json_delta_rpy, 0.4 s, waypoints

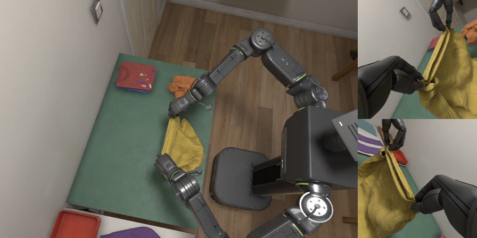R 600 -70 243, 19 16 -97, 74 62 25, 1, tips 10 32 105, 14 45 106, 4 46 107, -11 39 103, -23 40 92. L 601 135 243, 19 -16 -97, -74 63 -25, 0, tips 11 -37 104, 20 -47 106, 3 -49 105, -10 -39 101, -24 -42 91. Base. Camera 572 292 1155, 1 -36 -93, -98 -20 7

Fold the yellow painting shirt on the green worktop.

{"right": {"position": {"x": -34.9, "y": -6.7, "z": -0.2}, "rotation": {"roll": 0.1, "pitch": -0.5, "yaw": 0.1}, "grip": 0.00, "thumb": {"thumb_x": 4.7, "thumb_y": 23.8, "thumb_z": -9.5}, "index": {"index_x": 3.1, "index_y": -13.8, "index_z": -5.6}, "middle": {"middle_x": 0.1, "middle_y": -8.0, "middle_z": -4.1}, "ring": {"ring_x": 0.3, "ring_y": -0.9, "ring_z": -0.4}, "little": {"little_x": 0.5, "little_y": 1.0, "little_z": -0.1}}, "left": {"position": {"x": -35.8, "y": -5.0, "z": -0.5}, "rotation": {"roll": -0.2, "pitch": -0.2, "yaw": -0.2}, "thumb": {"thumb_x": 3.6, "thumb_y": -16.5, "thumb_z": -7.2}, "index": {"index_x": -2.7, "index_y": 12.8, "index_z": -5.0}, "middle": {"middle_x": 0.6, "middle_y": 5.0, "middle_z": -2.0}, "ring": {"ring_x": 0.0, "ring_y": 0.1, "ring_z": -0.1}}, "base": {"forward": 29.5, "left": 5.3, "turn_left": -0.1}}
